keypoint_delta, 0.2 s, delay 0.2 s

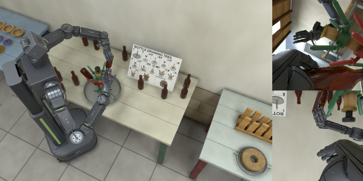R -179 1324 999, 52 -62 58, -46 37 81, 81, tips 12 -7 104, 17 86 105, 3 86 105, -10 86 102, -23 84 88. L -235 1502 1269, 39 73 -56, 7 58 81, 44, tips 12 -11 104, 17 -69 105, 3 -67 106, -10 -64 102, -23 -62 92. Base. Camera 1727, -1 84 54, 100 1 0

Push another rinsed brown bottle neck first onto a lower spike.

R500500500502498496498502503t500500500i500500500r500500500l500502499 L498504498499490488502508513t502464488i499520496m500513496r501504499l500500500 B500500500
